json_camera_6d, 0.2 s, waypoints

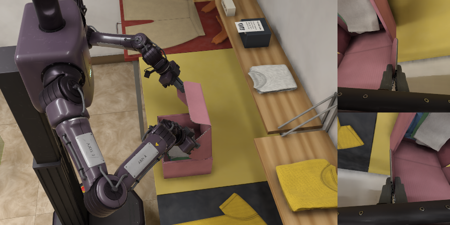R 103 121 1412, 56 28 78, -52 -62 59, 5. L 63 -103 1609, 63 62 47, 27 -74 61, 6. Base. Camera 1397, -1 -66 -75
{"right": {"position": [0.103, 0.121, 1.412], "rotation": [-0.644, 0.738, 0.203, -0.519, -0.616, 0.592], "gripper": 0.005}, "left": {"position": [0.063, -0.103, 1.609], "rotation": [-0.730, 0.253, 0.635, 0.272, -0.744, 0.610], "gripper": 0.006}, "base": [0.000, 0.000, 0.000]}

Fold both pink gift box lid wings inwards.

{"right": {"position": [0.094, 0.107, 1.426], "rotation": [-0.683, 0.621, 0.385, -0.285, -0.712, 0.642], "gripper": 0.006}, "left": {"position": [0.059, -0.085, 1.595], "rotation": [-0.710, 0.444, 0.546, 0.023, -0.760, 0.649], "gripper": 0.007}, "base": [0.000, 0.000, 0.000]}
